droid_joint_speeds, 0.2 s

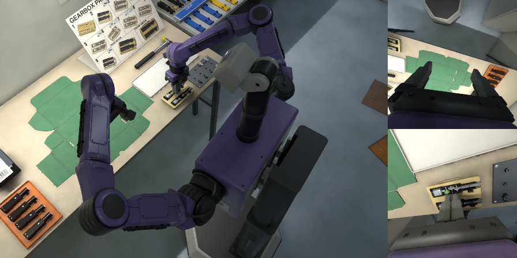R joints 111 52 57 109 -56 -77 -98, 479 -201 47, 0 13 -99, -17 -98 -12, 6. L joints 152 44 54 107 96 111 -166, 427 189 309, 0 0 -100, 0 100 0, 94. Torso joints 687. Base. Camera -108 499 1260, 29 -41 -86, -82 -57 0

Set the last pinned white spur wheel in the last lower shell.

[0.00, 0.00, 0.00, -0.01, 0.00, 0.00, 0.00, 0.92, 0.00, 0.00, 0.00, 0.00, 0.00, 0.00, 0.00, 0.00, 0.000, 0.000, 0.000, 0.00]
